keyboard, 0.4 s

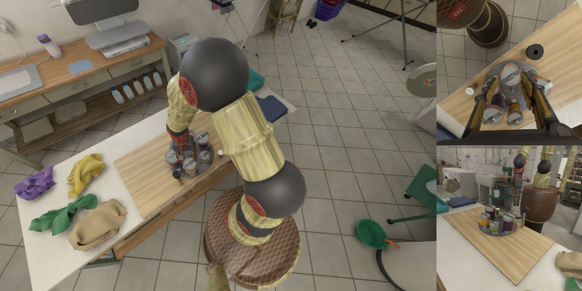R -155 798 407, 0 100 0, -100 0 -10, 57. Camera 1007, 0 85 52, 100 0 0

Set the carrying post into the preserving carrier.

> a20 r6 s24 q16
